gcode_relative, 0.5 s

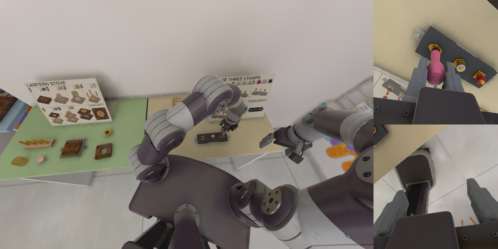R 295 -272 276, 1 0 -100, 0 -100 0, 94. L 413 -85 105, 0 -1 -100, -74 67 0, 27. Base. Camera 4 21 782, 47 17 -87, 33 -94 0

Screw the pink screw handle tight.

T2 G91 G1 X0.0 Y-0.3 Z-0.1 A0.7 B-0.5 C-57.5 S42.2
